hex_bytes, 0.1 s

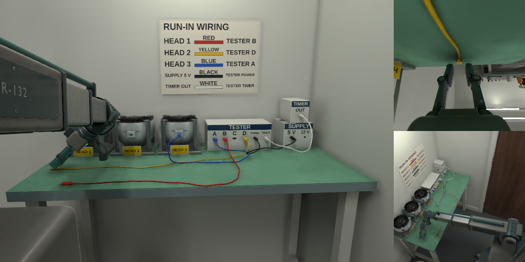R -454 284 813, -72 69 -2, 3 0 -100, 27. Base. Camera 313, 0 22 98, 100 1 0

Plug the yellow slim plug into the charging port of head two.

802804807800800800B7B800800800
